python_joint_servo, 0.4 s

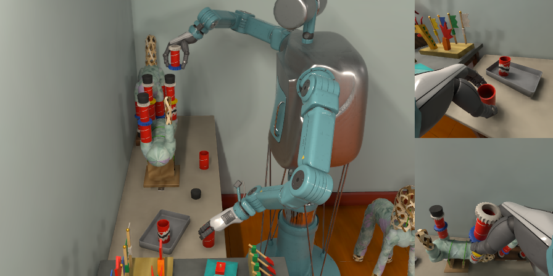R joints 97 60 -75 119 66 -75 91, 515 -204 493, 16 44 -88, 94 -35 0, 47, tips 15 14 125, 21 76 126, 5 76 126. L joints 24 60 -80 106 -29 -51 157, 385 285 68, 38 -43 -82, -75 -66 0, 55, tips 15 -12 124, 21 -82 126, 4 -82 126. Torso joints 369. Base. Camera 411 1487 1133, -1 -87 -50, -100 1 0
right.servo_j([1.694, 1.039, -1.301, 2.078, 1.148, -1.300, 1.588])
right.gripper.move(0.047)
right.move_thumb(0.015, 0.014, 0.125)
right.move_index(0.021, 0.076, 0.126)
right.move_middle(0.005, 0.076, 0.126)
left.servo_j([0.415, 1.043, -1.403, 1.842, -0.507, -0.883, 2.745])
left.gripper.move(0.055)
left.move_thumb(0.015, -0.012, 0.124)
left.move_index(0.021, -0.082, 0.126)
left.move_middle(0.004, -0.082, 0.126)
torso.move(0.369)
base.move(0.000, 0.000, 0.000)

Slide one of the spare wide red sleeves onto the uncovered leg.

right.gripper.move(0.033)
right.move_thumb(0.015, 0.026, 0.124)
right.move_index(0.020, 0.069, 0.125)
right.move_middle(0.004, 0.072, 0.125)
left.servo_j([0.408, 1.032, -1.400, 1.819, -0.519, -0.873, 2.754])
left.gripper.move(0.041)
left.move_thumb(0.015, -0.018, 0.124)
left.move_index(0.021, -0.074, 0.126)
left.move_middle(0.004, -0.073, 0.126)
